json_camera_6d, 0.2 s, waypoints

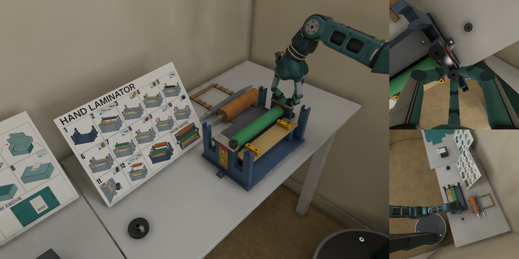R 321 -102 898, 22 77 60, 92 4 -38, 22, tips 0 -21 152, 16 9 151, -16 9 151. Base. Camera 695, -7 -75 -66
{"arm": {"position": [0.321, -0.102, 0.898], "rotation": [0.320, -0.639, 0.700, 0.922, 0.042, -0.384], "gripper": 0.022, "thumb": [0.000, -0.021, 0.152], "index": [0.016, 0.009, 0.151], "middle": [-0.016, 0.009, 0.151]}, "base": [0.000, 0.000, 0.000]}

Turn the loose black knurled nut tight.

{"arm": {"position": [0.320, -0.102, 0.898], "rotation": [0.657, -0.534, 0.532, 0.731, 0.278, -0.623], "gripper": 0.007, "thumb": [0.000, -0.011, 0.148], "index": [0.010, 0.004, 0.148], "middle": [-0.009, 0.003, 0.148]}, "base": [0.000, 0.000, 0.000]}
